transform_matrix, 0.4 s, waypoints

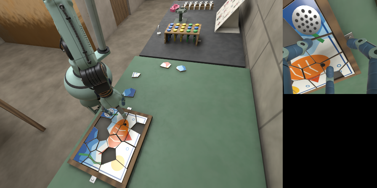R 335 -122 56, 5 7 -100, 70 71 9, 74, tips 0 -45 147, 39 22 147, -39 23 146. Base. Camera 696 -305 596, -46 46 -76, 80 58 -14
matrix: -0.712 0.701 0.050 0.335 0.702 0.708 0.072 -0.122 0.015 0.087 -0.996 0.056; gripper: 0.074; thumb: 0.000 -0.045 0.147; index: 0.039 0.022 0.147; middle: -0.039 0.023 0.146
base: 0.000 0.000 0.000

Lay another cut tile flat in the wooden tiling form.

matrix: -0.976 0.216 0.016 0.290 0.216 0.976 0.026 -0.020 -0.010 0.029 -1.000 0.048
